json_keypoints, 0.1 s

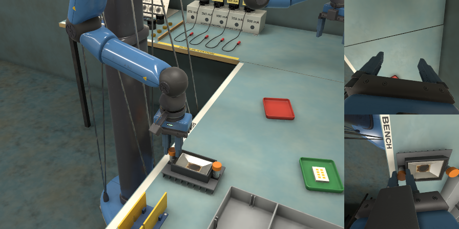R 224 -223 70, 0 0 -100, 97 25 0, 23. L 456 548 204, 4 2 -100, 96 -28 4, 94. Base. Camera 634 -848 712, -45 69 -57, 83 55 0
{"right": {"points": [224.5, -222.9, 189.7, 203.1, -228.2, 69.8, 245.0, -217.3, 69.7]}, "left": {"points": [451.1, 544.6, 323.8, 511.1, 531.5, 206.0, 401.8, 563.5, 201.9]}, "base": [0.0, 0.0, 0.000]}

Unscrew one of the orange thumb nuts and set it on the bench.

{"right": {"points": [224.5, -222.7, 190.5, 216.5, -229.3, 70.5, 231.6, -216.2, 70.5]}, "left": {"points": [451.2, 544.8, 323.6, 511.2, 531.7, 205.8, 401.9, 563.7, 201.7]}, "base": [0.0, 0.1, 0.000]}
